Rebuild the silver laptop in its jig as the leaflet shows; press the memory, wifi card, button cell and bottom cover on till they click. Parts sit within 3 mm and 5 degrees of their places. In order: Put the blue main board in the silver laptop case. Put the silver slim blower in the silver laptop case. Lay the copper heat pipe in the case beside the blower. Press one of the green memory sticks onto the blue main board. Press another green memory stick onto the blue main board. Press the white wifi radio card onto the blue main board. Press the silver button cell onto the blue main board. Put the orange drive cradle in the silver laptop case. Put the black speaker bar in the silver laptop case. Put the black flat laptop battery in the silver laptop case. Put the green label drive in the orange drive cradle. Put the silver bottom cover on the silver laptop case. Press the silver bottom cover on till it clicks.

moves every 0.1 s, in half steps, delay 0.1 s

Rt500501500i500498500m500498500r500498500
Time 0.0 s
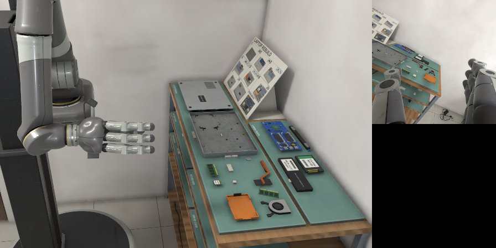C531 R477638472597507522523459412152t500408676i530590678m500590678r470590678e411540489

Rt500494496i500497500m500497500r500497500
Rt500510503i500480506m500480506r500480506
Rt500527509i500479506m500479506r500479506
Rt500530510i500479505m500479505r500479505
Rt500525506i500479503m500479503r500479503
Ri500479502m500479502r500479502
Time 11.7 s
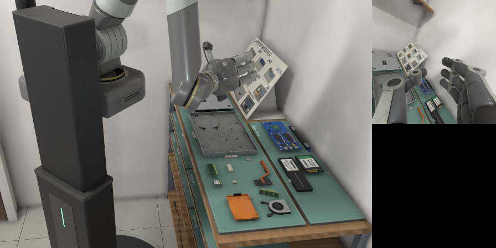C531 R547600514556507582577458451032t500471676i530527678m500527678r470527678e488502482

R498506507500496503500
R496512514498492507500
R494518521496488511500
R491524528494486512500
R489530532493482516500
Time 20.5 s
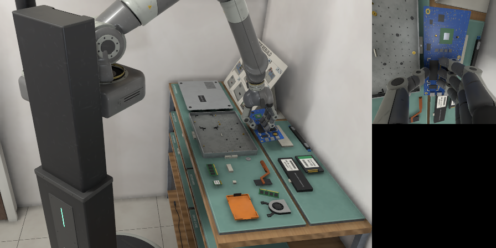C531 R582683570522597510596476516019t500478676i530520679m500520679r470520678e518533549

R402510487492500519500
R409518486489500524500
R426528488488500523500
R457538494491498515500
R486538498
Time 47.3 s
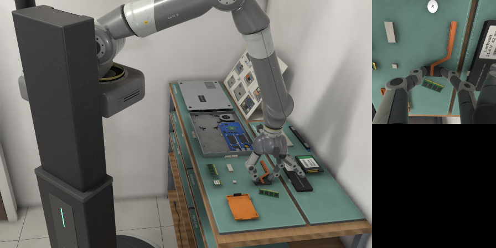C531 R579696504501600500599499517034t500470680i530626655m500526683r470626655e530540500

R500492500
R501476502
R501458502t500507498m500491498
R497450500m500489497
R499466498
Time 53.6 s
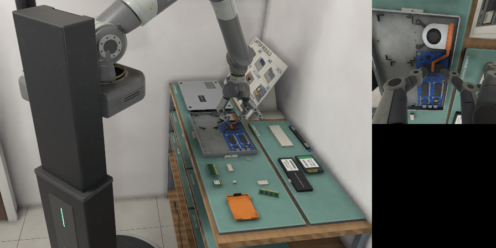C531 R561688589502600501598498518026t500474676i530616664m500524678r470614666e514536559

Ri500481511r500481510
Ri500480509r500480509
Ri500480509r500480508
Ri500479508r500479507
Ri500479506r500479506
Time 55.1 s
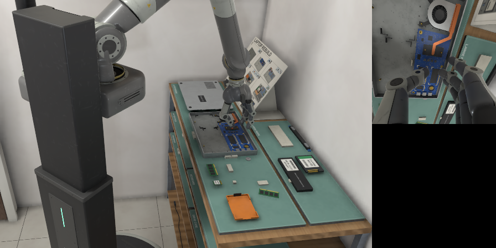C531 R563684575516599505593484534021t500477676i530544688m500521678r470536686e513528551

R516482405498470481500i500494498r500494497
R518486401496470483500i500495498r500494497
R518490398493470488500i500495498r500494497
R518492398488468492500i500494498r500494497
R520496397485468494500i500494498r500494497
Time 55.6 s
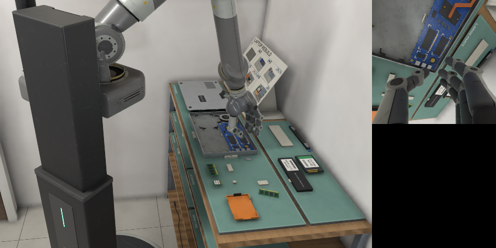C531 R568680549530595509576471559021t500477676i530535685m500521678r470527682e514521535

R521500398483470495500i500494497r500495497
R521504398482470497500i500494497
R520508397483468498500i500495497
R520512397484468500500i500494497
R521514396486470498500i500495497
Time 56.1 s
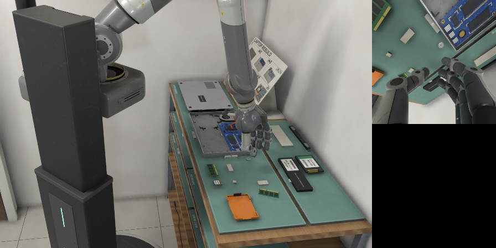C531 R573680520531595504552479583021t500477676i530526681m500521678r470520678e518522520

R521516396486470498500
R519518402487470500500
R516516421490474500500
R512512439493482501500
R508504468494492499500
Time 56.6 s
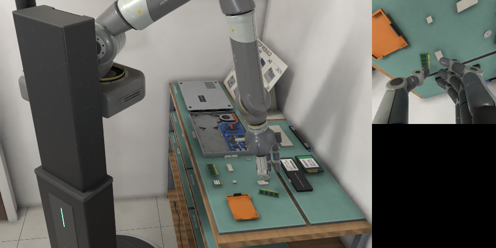C531 R579685494531595501526490596021t500477676i530521678m500521678r470520678e522527498

R501500492497498500500
hold
hold
R497512500501500507500
R500516500503500513500
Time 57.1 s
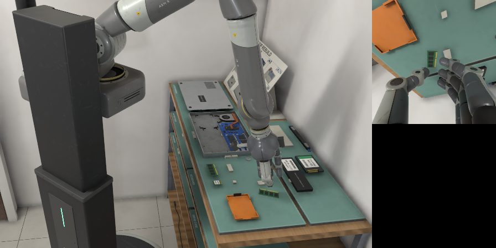C531 R580686490531595500522493597021t500477676i530521678m500521678r470520678e522528495

R509512495503500513500e483536383
R512510496503500516500e485544399
R509516498505502519500e496554421
R508520501505502519500e503552446
R507522499503500520500
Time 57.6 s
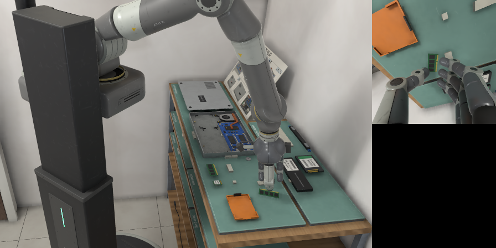C531 R581690489517599502524494597021t500477676i530521678m500521678r470520678e519538470

R507526499503500520500
R504526499504500515500
R503526500502500509500
R500520500
hold
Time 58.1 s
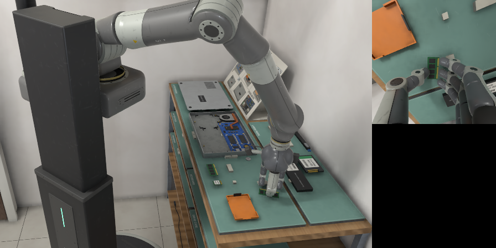C531 R582697489501600505525494597021t500477676i530521678m500521678r470520678e522551464

hold
Rt500505500i500494500m500495500r500495500
hold
Ri500494500m500495500r500495500
Rt500505500i500494500m500495500r500495500
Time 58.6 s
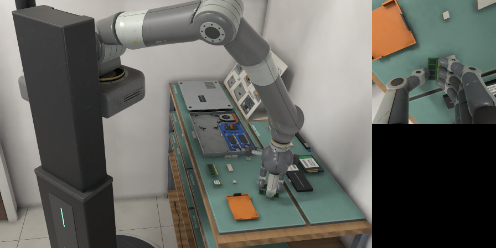C531 R582697489501600505525495597016t500479676i530517679m500518678r470517678e523551465

Rt500506500i500494500m500495500r500495500
Ri500499500m500495500r500495500
R500506503t500507499i500500499m500498500r500500499
Rt500507499m500500499r500501499
Rt500506499
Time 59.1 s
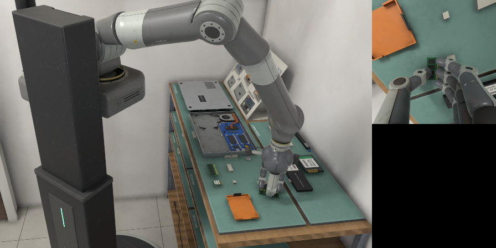C531 R582697489501600505525495597007t500482676i530513679m500513679r470513679e523551465

Rt500503499i500498500m500497499r500498500
Rt500510495i500493497m500492497r500493498
Rt500517492i500489496m500488496r500489497
Rt500521490i500488495m500486495r500488495
Rm500487495
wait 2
R498490501
R498472504502502499500
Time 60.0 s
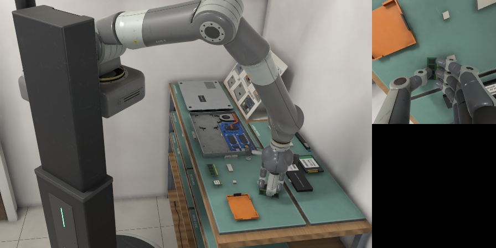C531 R582697489501600505525495597007t500483676i530513678m500513679r470513678e523551465

R498450514501506494500
R494440528502512490500
R491452546503520485500
R488474558502526480500
R488484558501524482500
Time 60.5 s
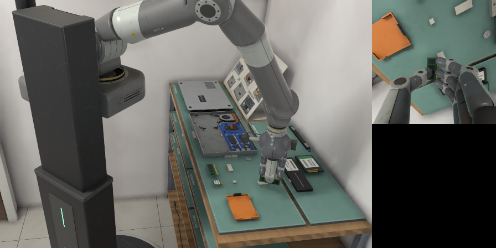C531 R581686495509599506533491594006t500483676i530513678m500513679r470513678e519538469

R488486556500522484500e507452592
R488488548502520486500e507460597
R490490544504520489500
R493492542504518492500
R493494542504516492500
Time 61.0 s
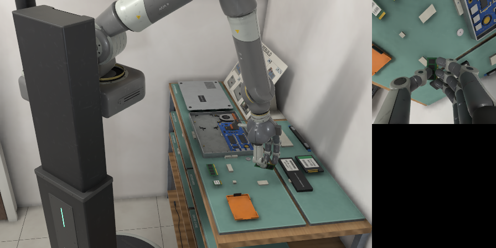C531 R578682509525597504551484585006t500483676i530513678m500513679r470513678e520526494

R490492549505518493500
R490488564508526494500
R488492574509532495500
R488494581512532498500
R487498582514532504500
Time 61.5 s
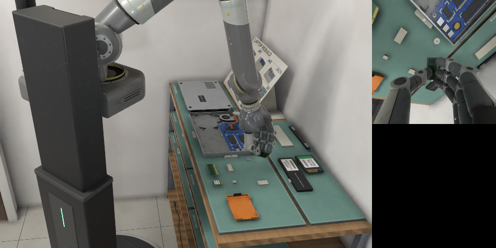C531 R576680525531595504567475570006t500483676i530513678m500513679r470513678e518522524

R487502580512532508500
R489504578509532511500
R490506580505532516500
R492508576502530519500
R491510572503530520500
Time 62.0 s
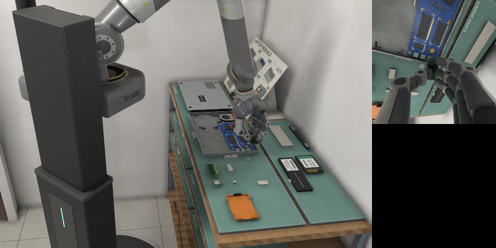C531 R573680547525597504587476543006t500483676i530513678m500513679r470513678e517523532

R490514570502528522500
R491518569502526522500
R494524556501522517500
R497536531500514510500
R499538511
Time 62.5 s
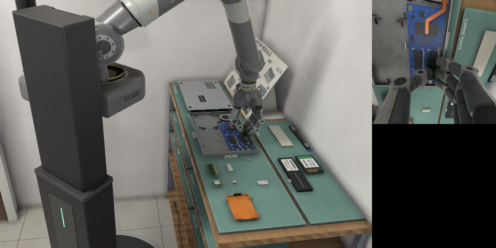C531 R570685566507600501598493519006t500483676i530513678m500513679r470513678e522532536

R498522501
hold
hold
hold
R503508500500502500500
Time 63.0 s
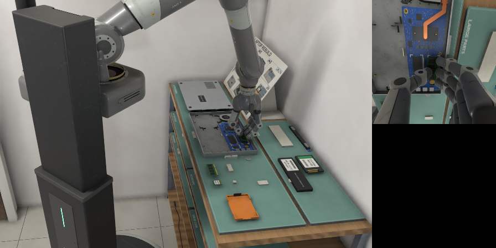C531 R569690567505600501598495517006t500483676i530513678m500513679r470513678e525536538

R506514501502502499500
R503516500
R502512499
R500506500
hold
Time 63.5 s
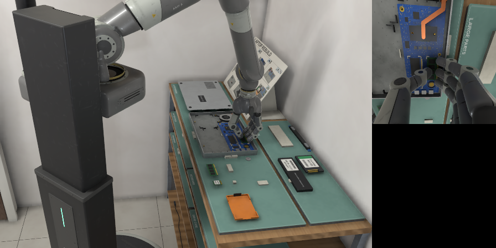C531 R570693567506600502599494516006t500483676i530513678m500513679r470513678e526538538

hold
hold
R500510500
R500516500
R500520500
R500526500
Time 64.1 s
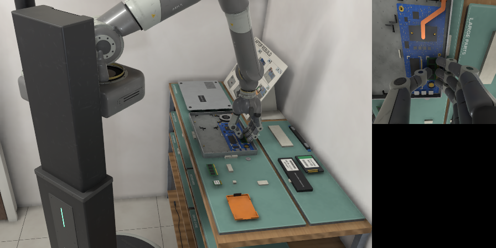C531 R570693567506600502599494516006t500483676i530513678m500513679r470513678e526539538

R500526500
hold
hold
R500518500
R500510500
R500504500
